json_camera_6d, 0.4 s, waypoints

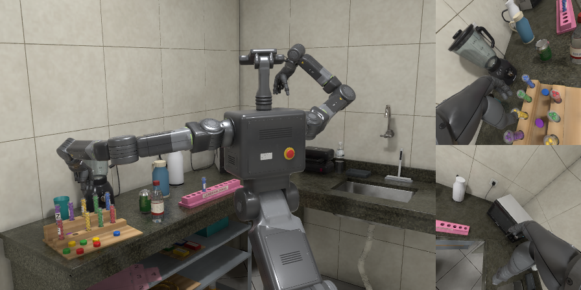R 323 -267 2049, 2 98 19, -40 -17 90, 96, tips 15 -12 123, 21 106 124, 4 106 125, -13 107 122, -28 104 102. L -550 187 1691, 2 98 20, -2 20 -98, 37, tips 15 -21 124, 24 -73 125, 7 -73 125, -10 -40 66, -22 -40 59. Base. Camera 681, -1 -98 -19
{"right": {"position": [0.323, -0.267, 2.049], "rotation": [-0.916, 0.093, -0.390, -0.400, -0.170, 0.900], "gripper": 0.096, "thumb": [0.015, -0.012, 0.123], "index": [0.021, 0.106, 0.124], "middle": [0.004, 0.106, 0.125], "ring": [-0.013, 0.107, 0.122], "little": [-0.028, 0.104, 0.102]}, "left": {"position": [-0.550, 0.187, 1.691], "rotation": [1.000, -0.019, -0.024, -0.019, 0.201, -0.979], "gripper": 0.037, "thumb": [0.015, -0.021, 0.124], "index": [0.024, -0.073, 0.125], "middle": [0.007, -0.073, 0.125], "ring": [-0.010, -0.040, 0.066], "little": [-0.022, -0.040, 0.059]}, "base": [0.000, 0.000, 0.000]}

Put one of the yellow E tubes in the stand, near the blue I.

{"right": {"position": [0.323, -0.267, 2.049], "rotation": [-0.917, 0.091, -0.389, -0.399, -0.171, 0.901], "gripper": 0.096, "thumb": [0.015, -0.012, 0.123], "index": [0.021, 0.106, 0.124], "middle": [0.004, 0.106, 0.125], "ring": [-0.013, 0.107, 0.122], "little": [-0.028, 0.104, 0.102]}, "left": {"position": [-0.566, 0.197, 1.681], "rotation": [0.999, -0.010, -0.031, -0.029, 0.194, -0.981], "gripper": 0.037, "thumb": [0.015, -0.021, 0.124], "index": [0.024, -0.073, 0.125], "middle": [0.007, -0.073, 0.125], "ring": [-0.010, -0.040, 0.066], "little": [-0.022, -0.040, 0.059]}, "base": [0.000, 0.000, -0.001]}
